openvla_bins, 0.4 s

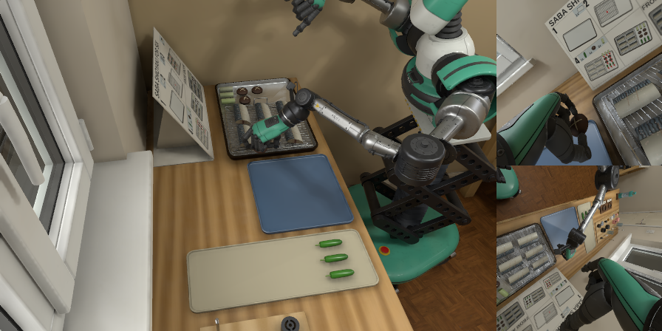R 120 -410 1098, -70 35 63, 17 93 -32, 72, tips 15 -12 123, 15 105 124, 6 43 74, -10 40 66, -21 40 59. L 35 -49 1223, -13 70 71, 98 -4 22, 23, tips 17 -21 107, 17 -73 108, 6 -44 63, -10 -42 56, -22 -42 51. Base. Camera 890, 0 -72 -70

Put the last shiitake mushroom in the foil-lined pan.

128 128 128 128 128 128 190 128 128 128 128 128 128 128 128 128 128 128 128 128 128 128 130 77 180 128 149 156 21 128 128 128 128 128 128 128 128 128 128 128 128 128 128 128 128 128 128
